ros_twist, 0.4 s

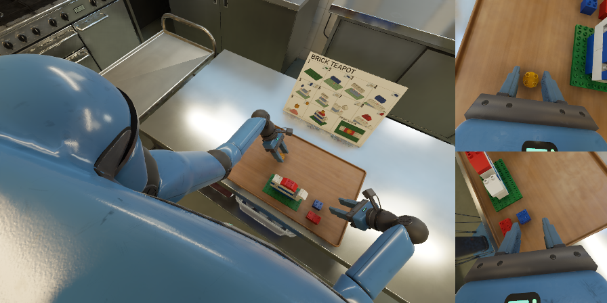R 485 -189 931, 19 59 -79, 95 -31 0, 46. L 593 87 878, 3 -63 -78, -100 -5 0, 46. Base. Camera 85 38 1696, 41 28 -87, 57 -82 0

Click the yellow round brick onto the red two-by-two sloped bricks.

right_twist: {linear: {x: 0.000, y: 0.000, z: 0.000}, angular: {x: 0.00, y: 0.00, z: 0.00}}
right_gripper: {position: 0.046}
left_twist: {linear: {x: 0.000, y: -0.001, z: -0.013}, angular: {x: 0.00, y: 0.00, z: 0.00}}
left_gripper: {position: 0.006}
cmd_vel: {linear: {x: 0.000, y: 0.000}, angular: {z: 0.000}}
